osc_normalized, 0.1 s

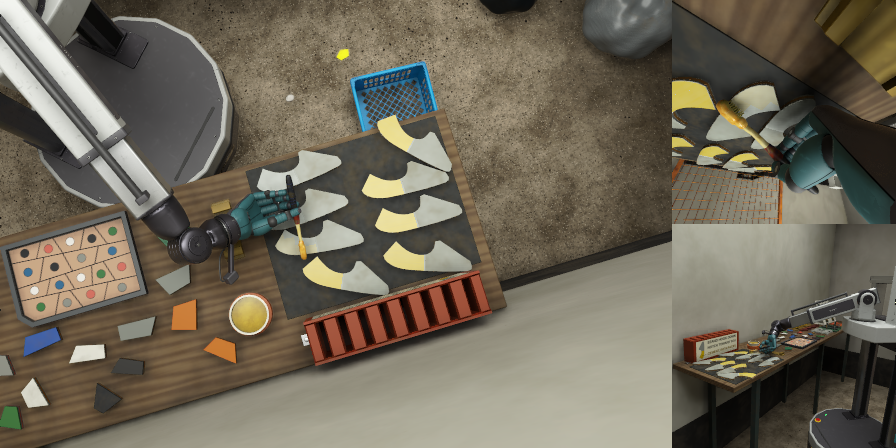R 666 -91 863, 75 66 1, -23 28 -93, 5, tips 14 36 122, 21 56 121, 4 56 123, -13 54 120, -27 53 107. Base. Camera 810 -177 2144, -4 8 -100, 90 44 0

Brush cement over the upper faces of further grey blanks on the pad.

[-0.113, -0.032, 0.004, 0.000, 0.000, 0.000, 1.00, 0.000, 0.000, 0.000, 0.000, 0.000, 0.000, 0.000, 0.000, 0.000, 0.000, 0.000, 0.000, 0.000, 0.000, 0.000, 0.000, 0.000, 0.000]
